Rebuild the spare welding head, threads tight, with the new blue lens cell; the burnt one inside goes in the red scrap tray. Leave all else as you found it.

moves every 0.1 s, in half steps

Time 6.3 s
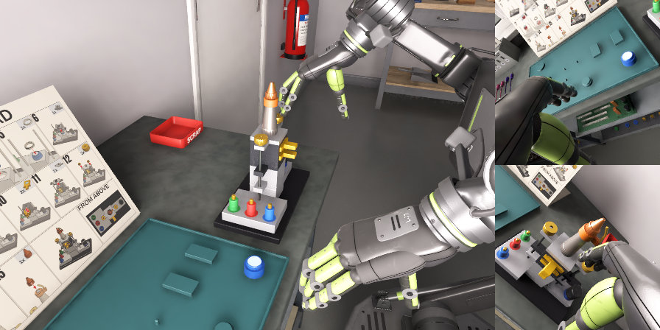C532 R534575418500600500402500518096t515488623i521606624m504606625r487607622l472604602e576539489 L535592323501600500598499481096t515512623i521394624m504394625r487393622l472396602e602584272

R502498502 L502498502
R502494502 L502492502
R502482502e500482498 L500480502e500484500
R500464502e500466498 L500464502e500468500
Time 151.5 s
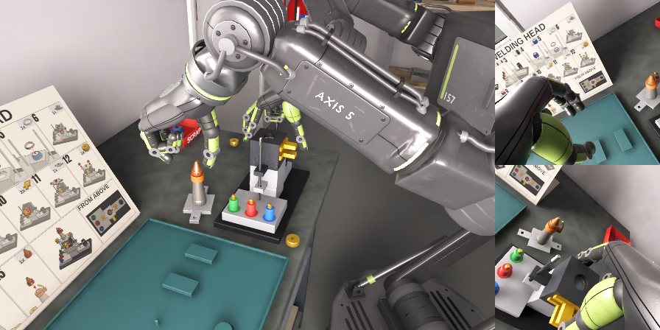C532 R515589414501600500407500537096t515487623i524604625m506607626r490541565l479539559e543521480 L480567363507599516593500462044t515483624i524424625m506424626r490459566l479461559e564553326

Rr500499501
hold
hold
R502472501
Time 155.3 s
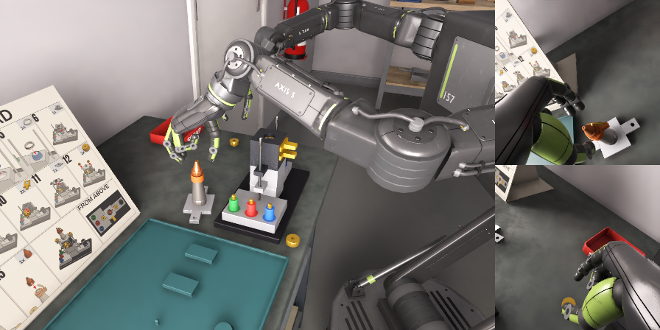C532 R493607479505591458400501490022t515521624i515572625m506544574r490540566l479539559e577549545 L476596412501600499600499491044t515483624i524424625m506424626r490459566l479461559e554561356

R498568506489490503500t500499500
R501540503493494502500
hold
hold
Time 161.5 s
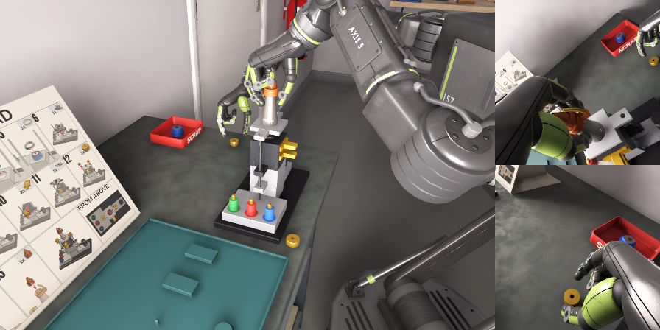C532 R493616479507588453401500485023t515520624i515573625m506543574r490540566l479539559e576553544 L513568417498600500591502460016t516470625i524439625m506439626r490457556l478458551e557554340

L503504499
L503504499
L503502499
hold
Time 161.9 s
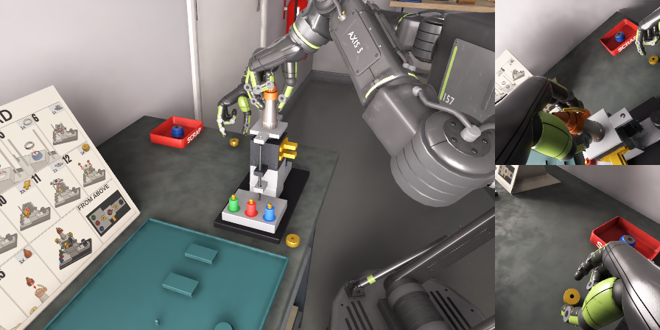C532 R493616479507588453401500485023t515520624i515573625m506543574r490540566l479539559e576553544 L513570417498600500591502460016t516470625i524439625m506439626r490457556l478458551e557555340

hold
hold
L503500497
L504504495
L503506497e501500496
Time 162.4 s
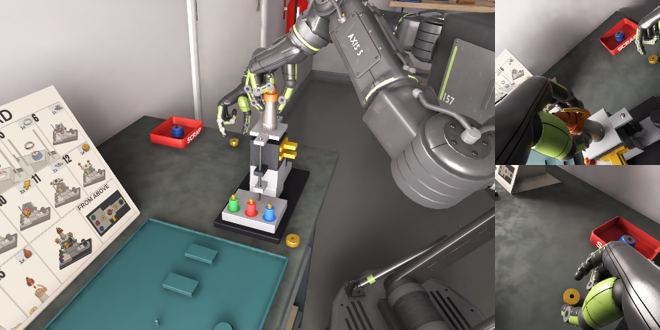C532 R493616479507588453401500485023t515520624i515573625m506543574r490540566l479539559e576553544 L513571417498600500591502460016t516470625i524439625m506439626r490457556l478458551e558556340

L503506497e502496494
L503506499e500500500
Re496494499 L503504499
L503502499t500485496
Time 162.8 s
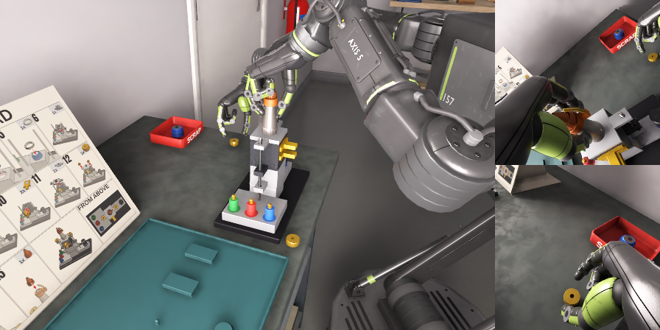C532 R493616479507588453401500485023t515520624i515573625m506543574r490540566l479539559e576553544 L513573417498600500591502460016t516470625i524439625m506439626r490457556l478458551e558556339

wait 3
L503498499t500489497i499505498m500507497
L503500499t500496499i500502499m500502499
Lt500501500i500499500m500499500
Lt500503500i500497500m500497500
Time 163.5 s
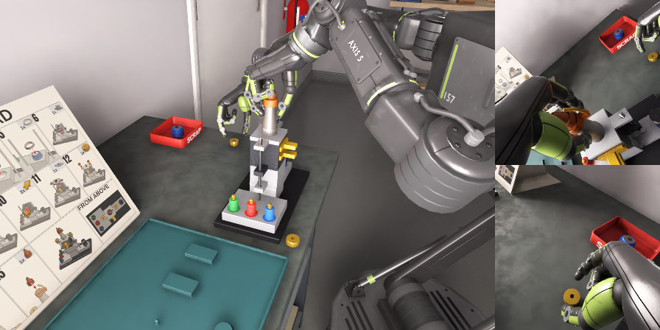C532 R493616479507588453401500485023t515520624i515573625m506543574r490540566l479539559e576552544 L513574417498600500591502460018t516471625i524438625m506438626r490457556l478458551e558556339

R503498499 Lt500505500i500495500m500495500
Lt500514500i500484500m500483499r500502504l501502502
Lt500511500i500487500m500485499r500501504l501502505
Lt500507500m500491499r500502507l500501504
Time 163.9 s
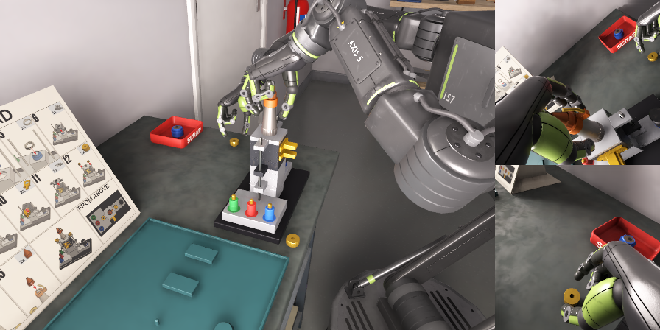C532 R493617479507588453401500485023t515520624i515573625m506543574r490540566l479539559e576552544 L513574417498600500591502460042t515482625i524425626m506424626r490459559l479460553e558556339

Lt500501500i500498500l500501503
Lm500501500r500500504l500500502
L503494499i500501500m500501500r500500502
L503476499r500500502l500500502
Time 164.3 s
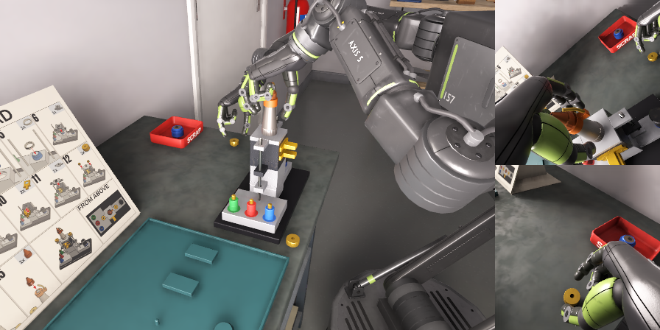C532 R493617479507588453401500485023t515520624i515573625m506543574r490540566l479539559e576552544 L513574417498600500591502460045t515483625i524423626m506423625r490459564l478461557e558556339

L503452499
L503434497r500500502l500500502
L503428497
L503436499
